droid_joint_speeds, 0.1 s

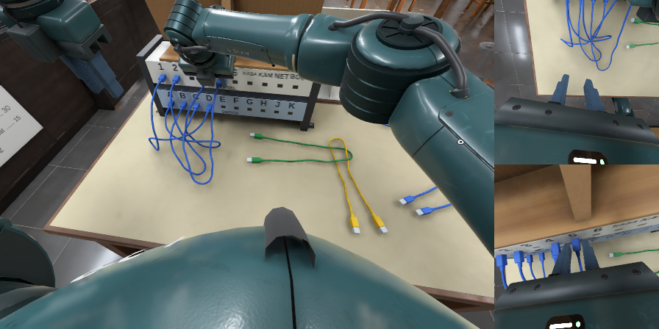R joints 97 -20 -100 47 -112 73 -107, 599 156 161, 60 -2 -80, -2 -100 1, 22. L joints 132 69 -108 119 -73 93 -142, 388 291 263, 17 -3 -98, -19 -98 0, 30. Torso joints 343. Base. Head 8 52. Camera 104 11 463, 61 9 -79, 14 -99 0

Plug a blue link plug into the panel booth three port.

[0.23, 0.18, 0.10, 0.52, 0.06, 0.24, 0.24, 0.79, 0.00, 0.00, 0.00, 0.00, 0.00, 0.00, 0.00, 0.73, -0.001, 0.000, 0.000, 0.00, 0.00, 0.00]
